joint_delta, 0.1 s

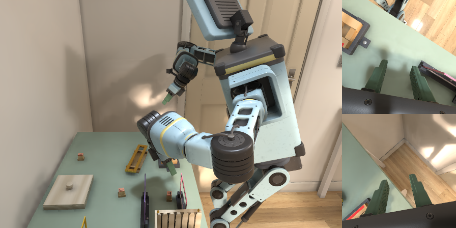R joints 120 27 -97 134 -116 100 121, 411 -105 168, 51 -13 -85, -26 -97 0, 38. L joints 87 82 -75 125 -78 88 -105, 307 346 89, -30 -21 -93, -56 83 -1, 42. Torso joints 437. Base. Camera 199 1078 651, 14 -90 -42, -98 -17 4

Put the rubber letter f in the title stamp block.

L481530497484448532298500 B500500500
